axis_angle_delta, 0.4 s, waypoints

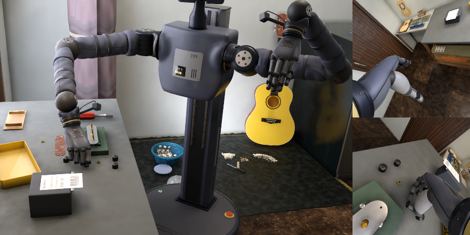R 612 -137 -2, 0 0 -100, 53 85 0, 1, tips 17 34 106, 18 57 108, 6 44 71, -10 40 63, -21 39 57. L 374 410 346, 0 0 -100, -100 0 0, 96, tips 15 12 123, 21 -106 124, 4 -106 125, -13 -107 122, -28 -104 102. Camera 1607 669 740, -83 -39 -40, -45 89 6

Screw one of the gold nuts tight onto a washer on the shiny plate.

right position: -0.1 -0.1 2.6; rotation: 0.00 0.00 1.00 13.2; gripper: 0.0; thumb: 0.1 0.5 -0.2; index: 0.1 -0.5 -0.2; middle: 0.0 0.0 -0.4; ring: 0.0 0.0 -0.4; little: 0.0 0.0 -0.3
left position: 0.0 0.0 0.0; rotation: -0.01 0.02 1.00 0.1
